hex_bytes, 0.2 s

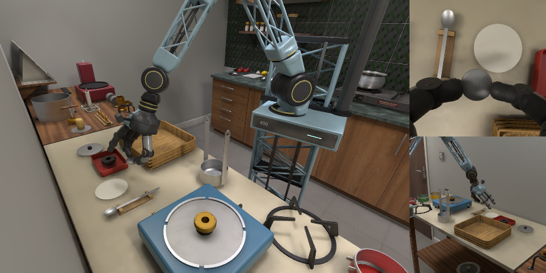R -240 408 596, -31 91 -29, -72 -3 70, 30, tips 0 -29 159, 30 98 175, 0 24 161, -30 97 174. Camera 534, 1 47 88, 100 -3 0

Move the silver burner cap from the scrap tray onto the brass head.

8095B77BA81D7FB7C4E698008077F48008008008008008008007F4808
